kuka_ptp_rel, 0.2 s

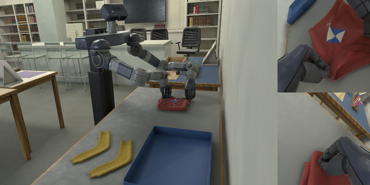R joints 5 73 -102 85 88 -42 -23, 347 150 19, 0 0 -100, -16 99 0, 0, tips 13 45 123, 21 48 125, 5 49 125, -13 47 121, -28 49 109. L joints 48 57 -73 71 87 -77 -66, 520 192 19, 0 0 -100, -17 99 0, 0, tips 14 -39 125, 22 -50 126, 2 -48 126, -13 -47 121, -28 -49 109. Torso joints 548. Base. Camera 946 -1291 599, -47 82 -32, 88 48 -5

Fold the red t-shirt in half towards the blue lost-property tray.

R: PTP_REL {A1 -0.58, A2 0.66, A3 0.30, A4 -0.08, A5 0.01, A6 -0.64, A7 0.77}
L: PTP_REL {A1 0.29, A2 -0.06, A3 0.71, A4 -0.26, A5 1.05, A6 -0.63, A7 -0.58}
